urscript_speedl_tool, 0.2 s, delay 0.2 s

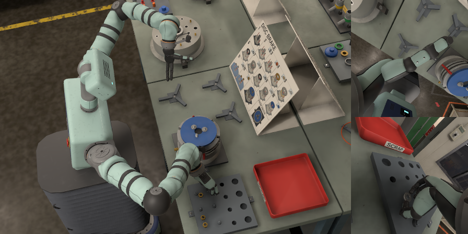R 17 1639 839, 0 100 0, 68 0 -73, 13, tips 14 21 90, 14 57 91, 5 36 62. L -121 1433 1276, 0 41 -91, 19 -89 -41, 71, tips 101 -4 42, 19 -89 104, 4 -85 108. Base. Camera 2545, -6 80 59, 100 7 0

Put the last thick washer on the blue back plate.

speedl(in_tool([0.000, -0.002, -0.002, 0.00, 0.00, -0.09]), a=5) # right
rq_move(230) # right
set_thumb([0.000, 0.022, -0.001]) # right
set_index([0.001, -0.025, -0.001]) # right
set_middle([0.000, 0.000, 0.000]) # right
speedl(in_tool([0.000, 0.000, 0.000, 0.00, 0.00, 0.00]), a=5) # left
rq_move(29) # left
set_thumb([0.000, 0.000, 0.000]) # left
set_index([0.000, 0.000, 0.000]) # left
set_middle([0.000, 0.000, 0.000]) # left
set_base([0.000, 0.000, 0.00])
